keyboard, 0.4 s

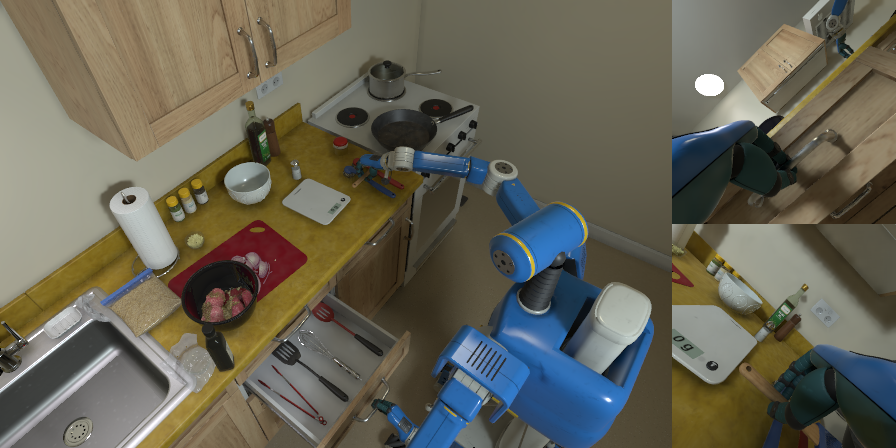R 41 1144 1271, -25 95 20, -73 -32 61, 12, tips 15 32 124, 21 59 125, 4 60 125. L 50 1480 539, -69 43 57, 34 90 -27, 0, tips 15 -42 123, 21 -50 125, 5 -47 122. Base. Camera 1513, -4 74 67, 100 6 0

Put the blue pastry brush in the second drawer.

R> d7 r23 s37 q4 x12
